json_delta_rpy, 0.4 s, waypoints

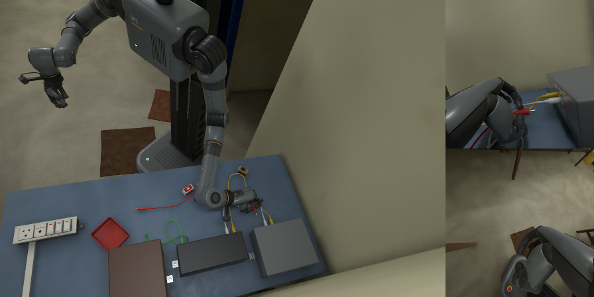R 438 -192 168, 7 56 -83, -6 -82 -56, 6, tips 17 30 108, 25 62 109, 6 44 75, -13 40 67. L 187 643 44, -25 57 -78, 87 -22 -44, 1, tips 18 -31 108, 24 -52 109, 6 -45 63, -14 -43 56. Base. Camera 659 653 1049, -50 -24 -83, -62 77 15

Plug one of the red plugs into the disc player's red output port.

{"right": {"position": {"x": 0.7, "y": 0.4, "z": 0.2}, "rotation": {"roll": -0.1, "pitch": -0.1, "yaw": 0.0}, "grip": 0.07, "thumb": {"thumb_x": 0.2, "thumb_y": -0.3, "thumb_z": 0.0}, "index": {"index_x": 0.3, "index_y": 1.2, "index_z": 0.0}, "middle": {"middle_x": 0.0, "middle_y": -0.5, "middle_z": 0.2}, "ring": {"ring_x": -0.2, "ring_y": 0.1, "ring_z": -0.5}}, "left": {"position": {"x": 21.4, "y": 27.6, "z": 2.0}, "rotation": {"roll": -2.4, "pitch": 1.8, "yaw": -4.1}, "grip": 0.00, "thumb": {"thumb_x": 1.9, "thumb_y": -6.7, "thumb_z": -2.4}, "index": {"index_x": 0.0, "index_y": 7.2, "index_z": -5.0}, "middle": {"middle_x": 0.0, "middle_y": 0.0, "middle_z": -0.1}, "ring": {"ring_x": 0.2, "ring_y": 0.7, "ring_z": 0.6}}, "base": {"forward": 0.1, "left": 0.0, "turn_left": 0.0}}
